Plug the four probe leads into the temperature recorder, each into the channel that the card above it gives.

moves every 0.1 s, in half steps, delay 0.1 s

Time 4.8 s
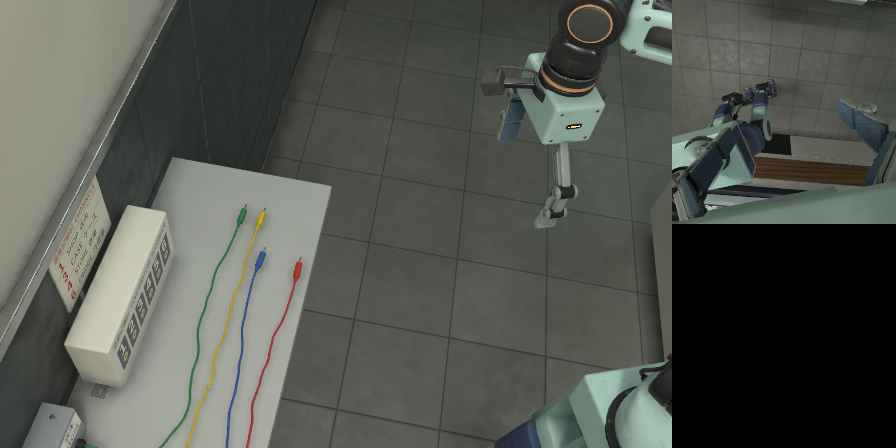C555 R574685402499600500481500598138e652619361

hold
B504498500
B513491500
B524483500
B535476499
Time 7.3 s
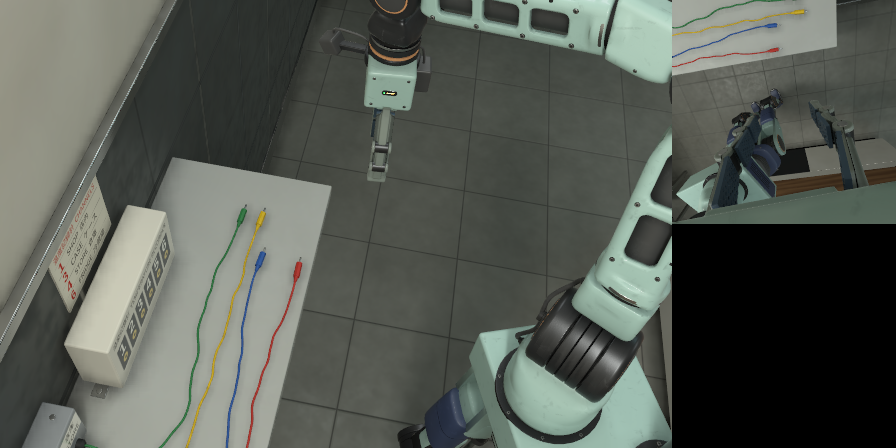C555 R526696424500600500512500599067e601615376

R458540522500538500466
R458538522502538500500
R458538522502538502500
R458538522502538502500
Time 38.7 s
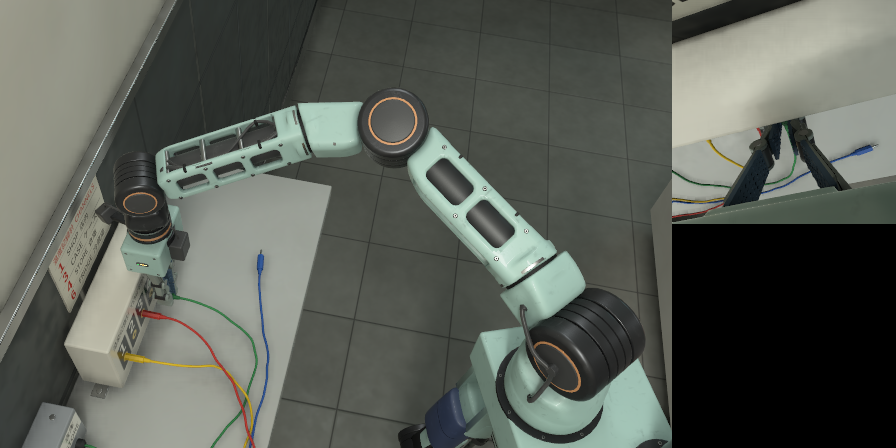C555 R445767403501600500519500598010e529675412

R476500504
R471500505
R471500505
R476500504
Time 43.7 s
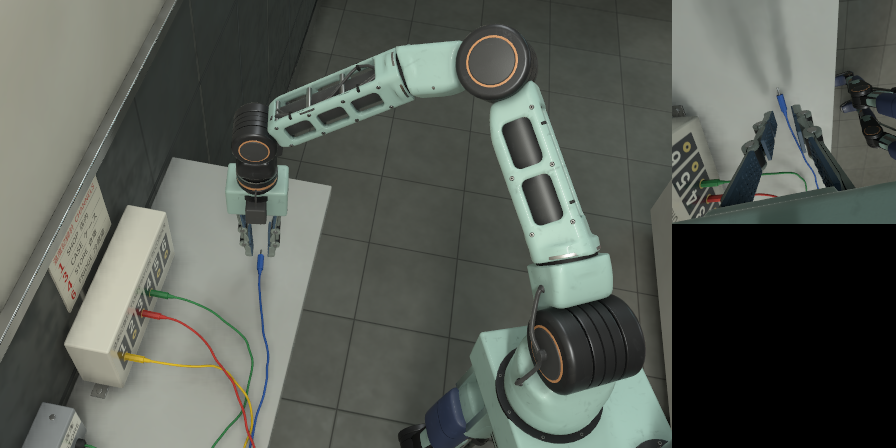C555 R483765426500600500600500499026e560653420

R498538500
R498534502
R500530500
R500522500
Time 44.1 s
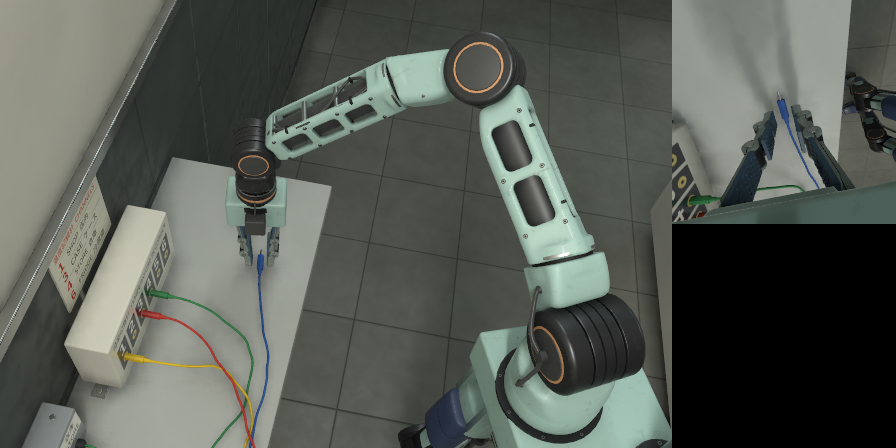C555 R482773427500600500600500500026e557657422

R500514500
R500508500
R500504500
R500502500
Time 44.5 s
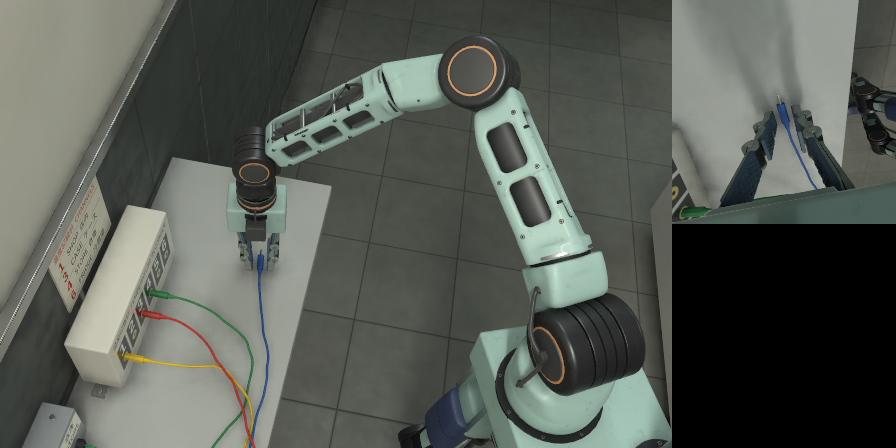C555 R482777427500600500600500500026e556659423

R500502500500500500474
hold
hold
hold
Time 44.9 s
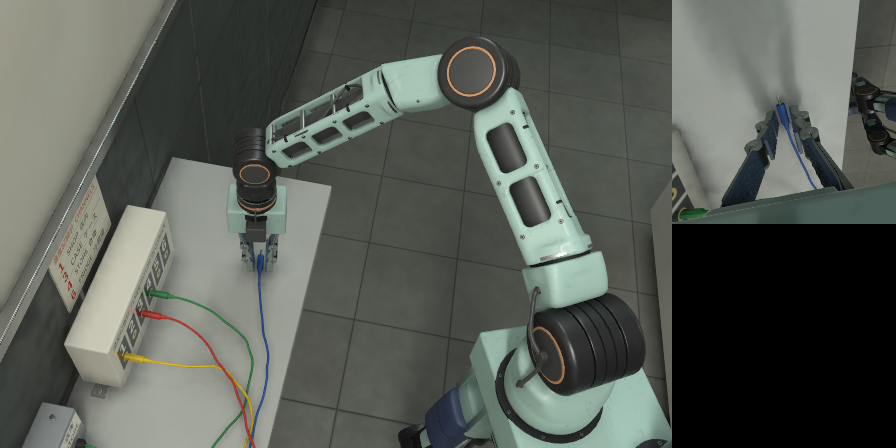C555 R483777427500600500600500500014e556660423

hold
hold
R500496500
R500486500500498500500
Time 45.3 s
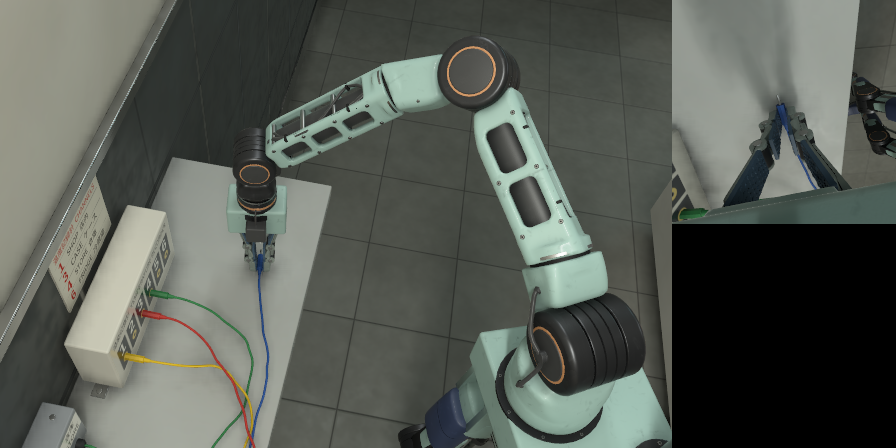C555 R483777427500600500600500500010e556660423

R500474500500494500500
R498470500500484500500
R494472497500472500500
R488474497500466500500
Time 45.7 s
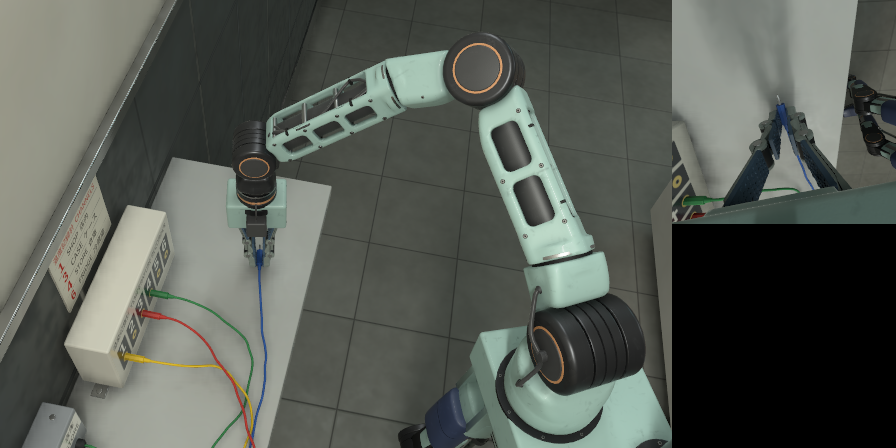C555 R482773427500600500600500506010e558657422

R484478497500464500500
R482482494500464500500
R478486494500464500500
R477490492500464500500
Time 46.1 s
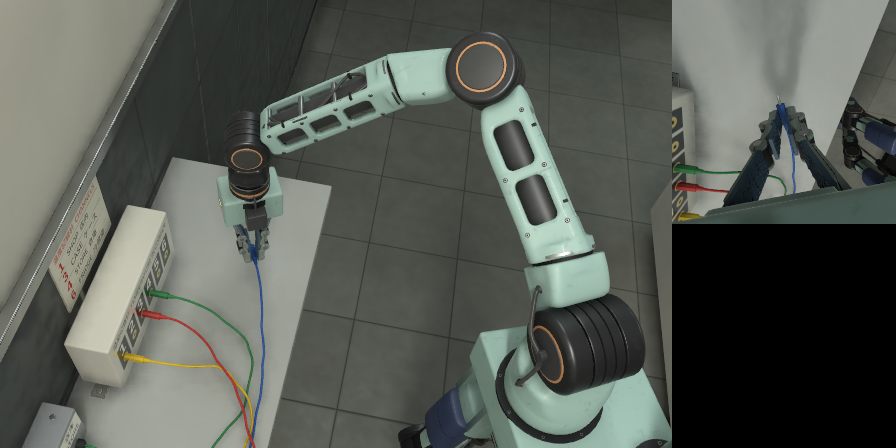C555 R479768426500600500595500532010e558658422

R475494492500464500500
R474494494500464500500
R474496494500464500500
R475500492500464500500
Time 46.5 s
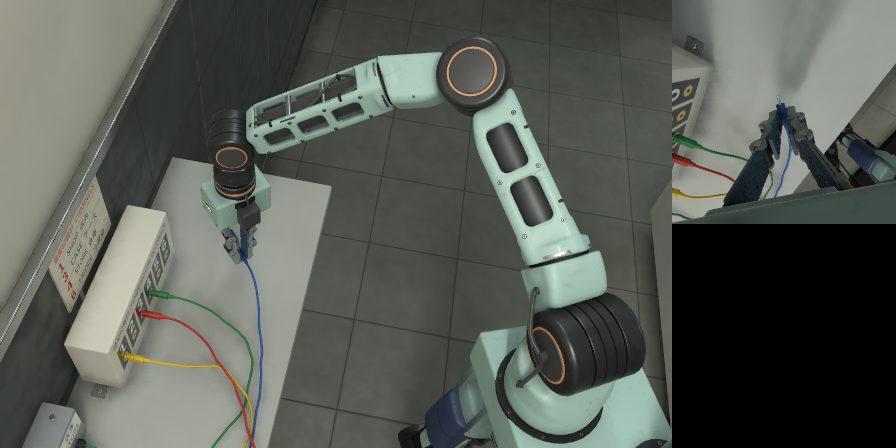C555 R474766424500600500582500557010e555661423

R475500492500464500500
R473500491500464500500
R472500493500464500500
R474500494500464500500
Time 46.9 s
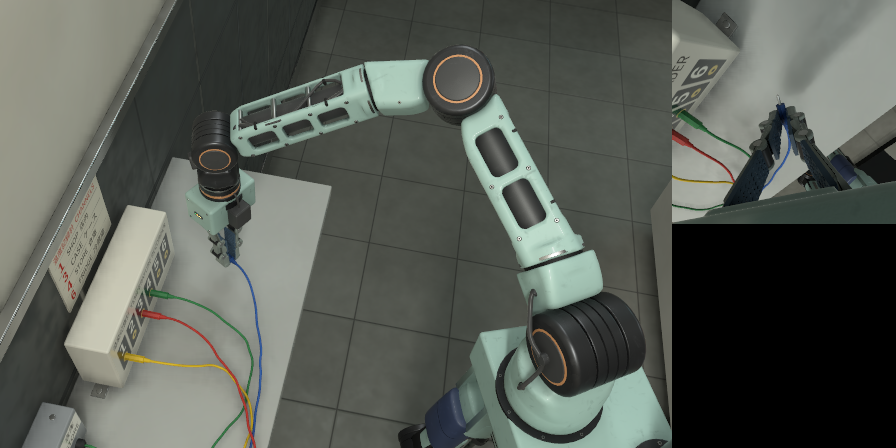C555 R468766422500600500564500577010e550665423

R474500494502464502500
R474500496502464502500
R472500495500464500500
R470502497500464500500
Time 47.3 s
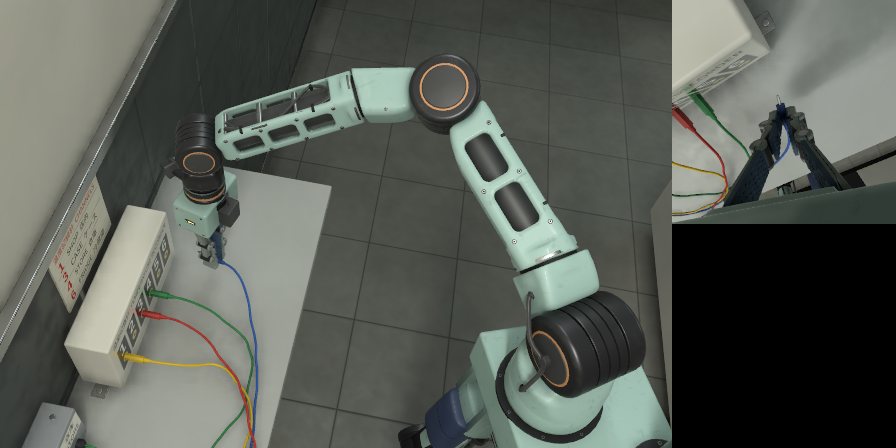C555 R463766421500600500540500592010e546668422

R470502499500468500500
R470502501500482500500
R474502504
R486502501
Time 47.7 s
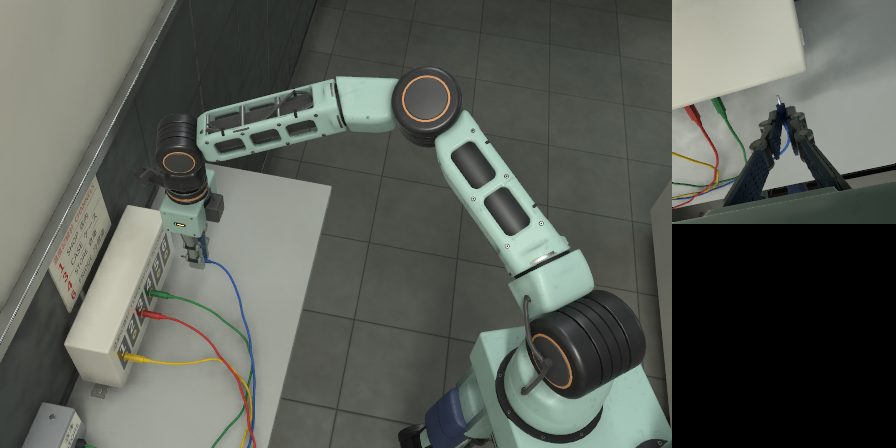C555 R456766421500600500519500598010e541673420

R496500500502500502500
hold
R500500502500500500500
hold
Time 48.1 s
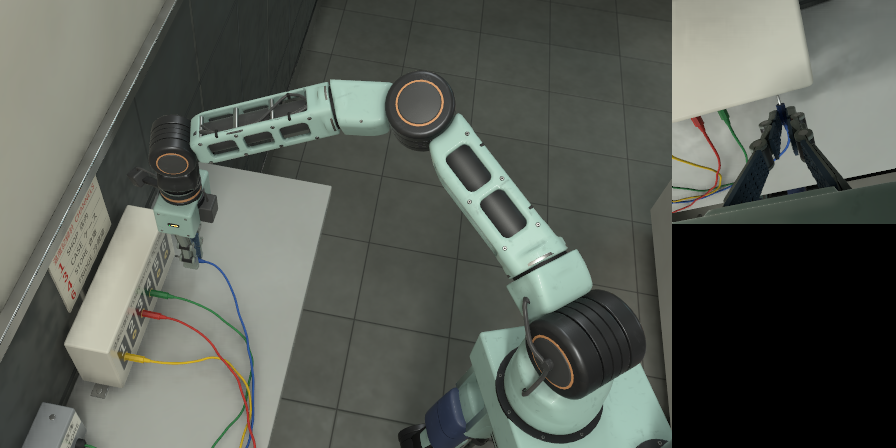C555 R454766421499600501519500598010e539674420

hold
R490500501
R482502504500498500500
R482502504
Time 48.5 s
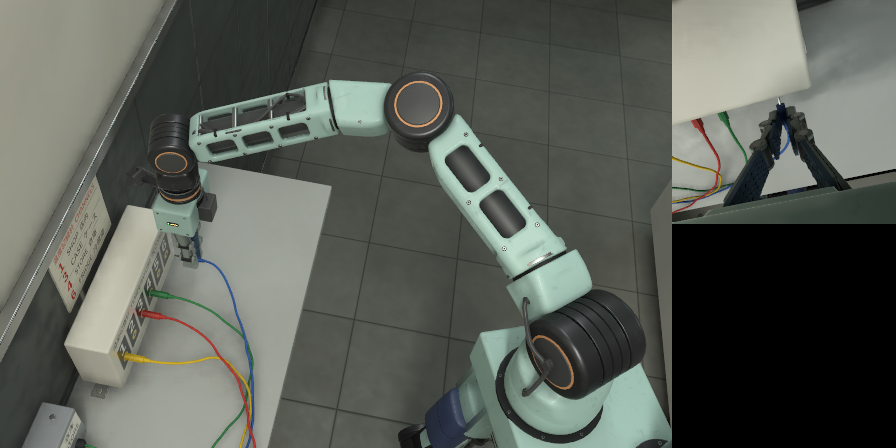C555 R453766422500600500519500598010e538674419

R486500505
R488500503
R488500501
R486500503
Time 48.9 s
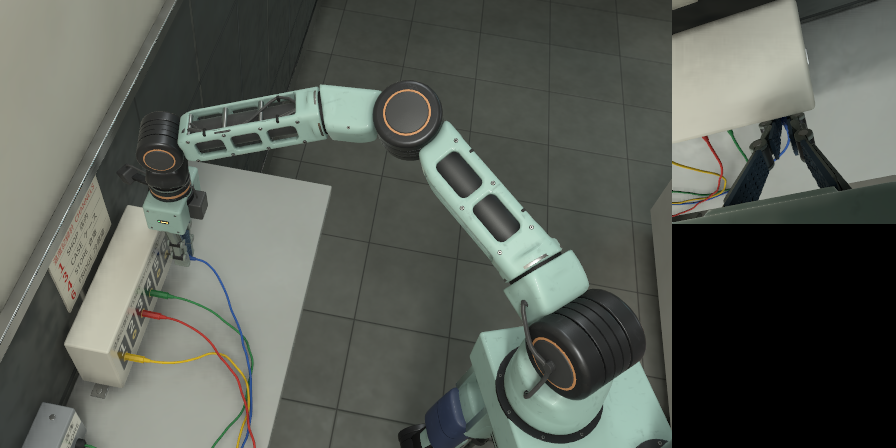C555 R450767422500600500518500598010e535677417

R482502504
R475500506
R475502506
R471502507
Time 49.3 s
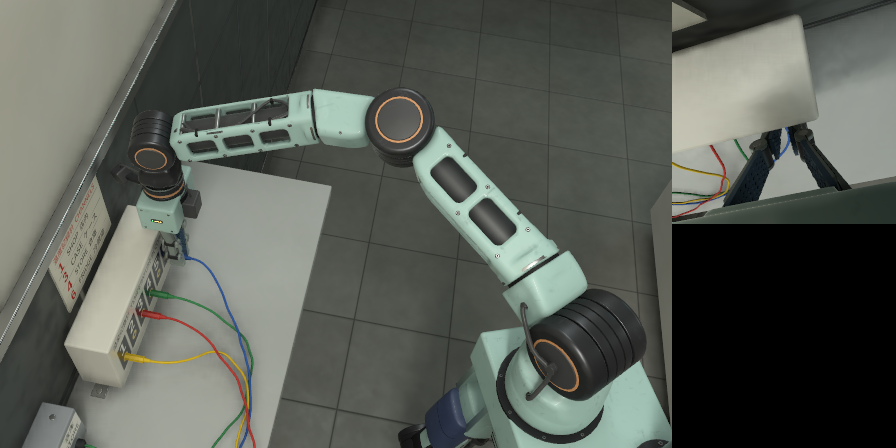C555 R448767422502600500518500598010e532679416

R475502508
R477502506
hold
R486500505
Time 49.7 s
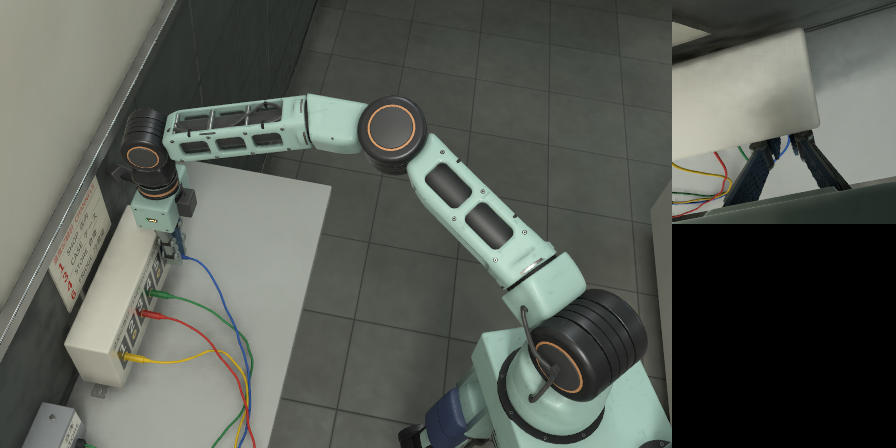C555 R447767423503600499518500598010e530680414

R494500503
R498500502
R502500502
hold
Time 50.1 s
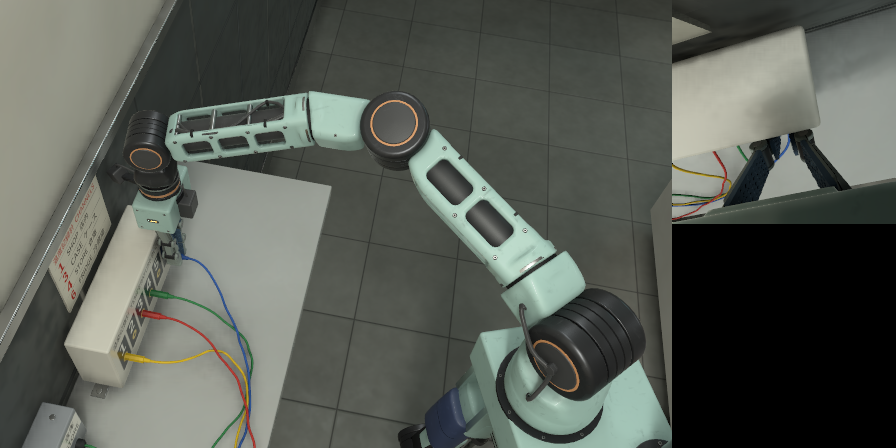C555 R447767423501600500518500598010e532679415

hold
R502500502500500500515
hold
hold
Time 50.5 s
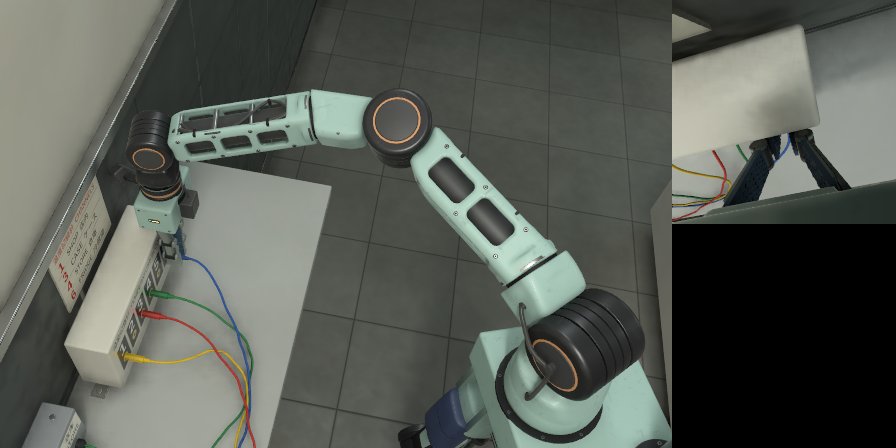C555 R447767423500600500518500598012e532678416

hold
R500498498
R504486498
R510474499
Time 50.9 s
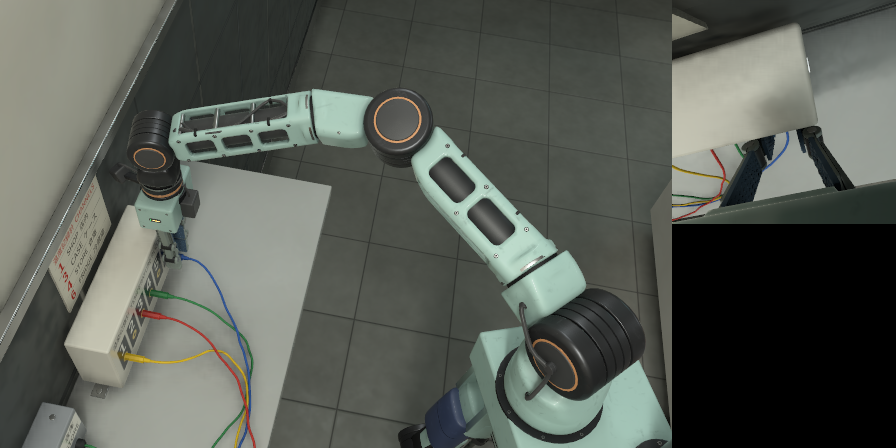C555 R447767423500600500518500598026e533678416

R518462498
R524452496500500500540
R537446491500500500540
R547440490500500500540
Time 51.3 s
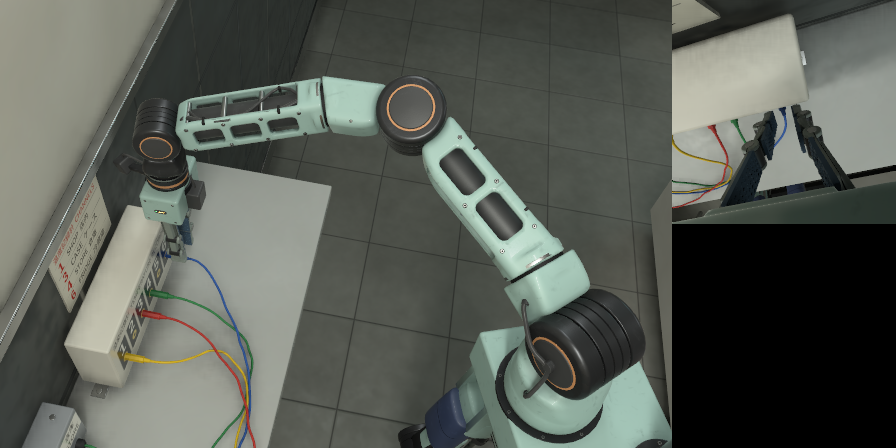C555 R451759422500600500518500598026e537672417

R553440491498500500540
R555446491498500500540
R549456492500500498540
R539462493500500498540
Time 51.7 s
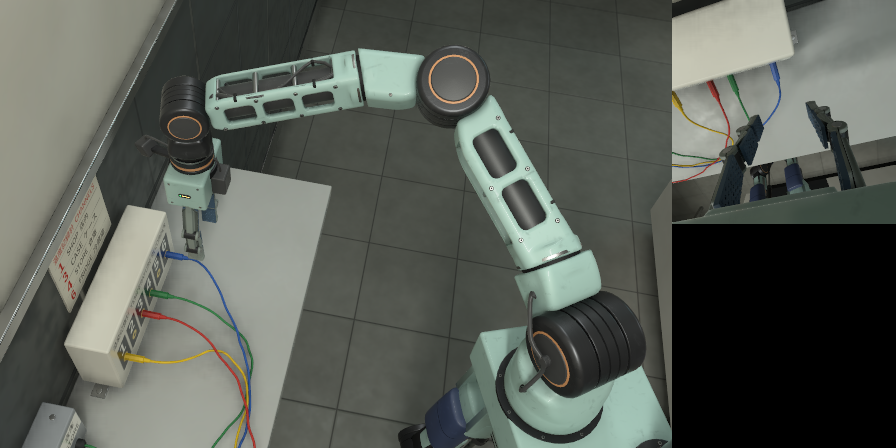C555 R462746420499600500518500598073e549661420

R531472493498500498540
R523480494498500498536
R512490499
hold
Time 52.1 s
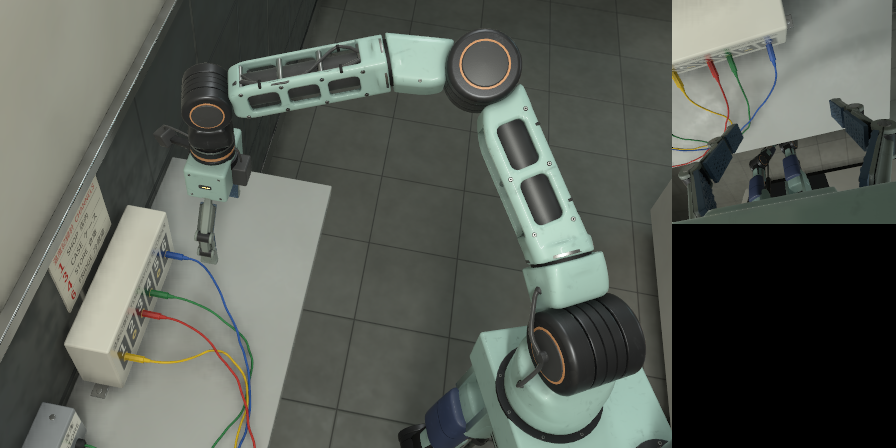C555 R469740419500600500518500598130e556655420

hold
hold
hold
hold
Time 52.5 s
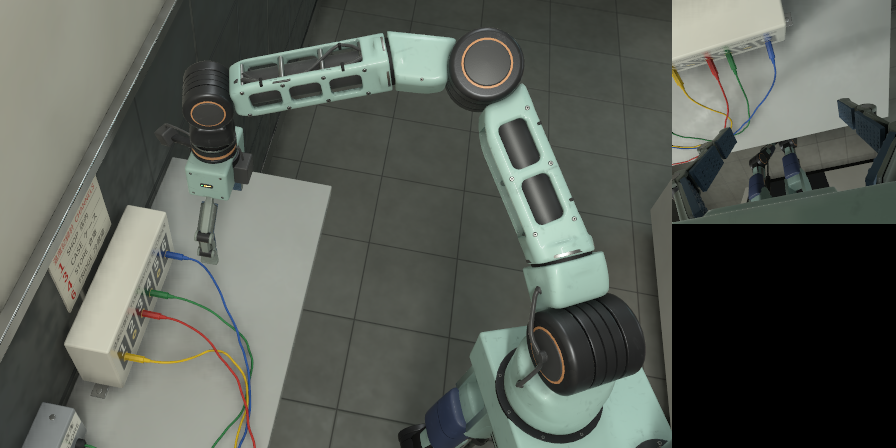C555 R469739419500600500518500598138e556655420

hold
hold
hold
hold
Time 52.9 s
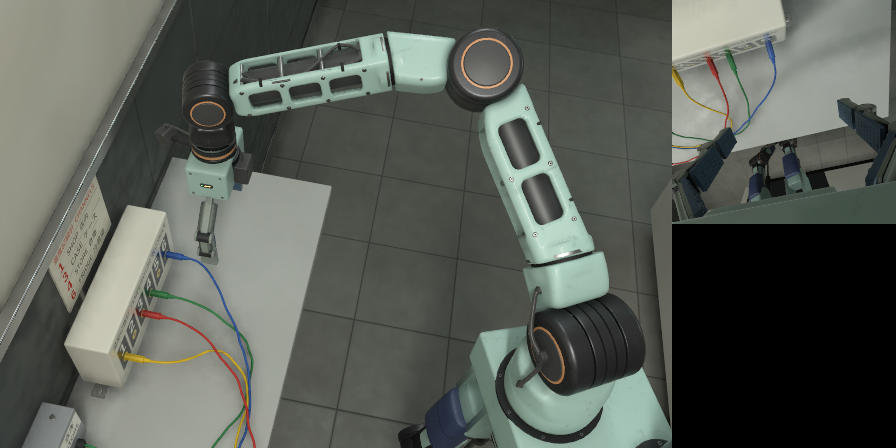C555 R469739419500600500518500598138e556655420

hold
hold
hold
hold
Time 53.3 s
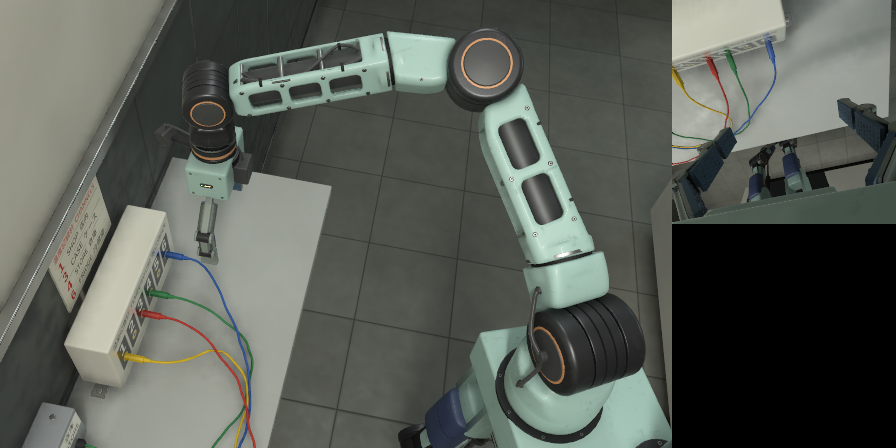C555 R469739419500600500518500598138e556655420

done
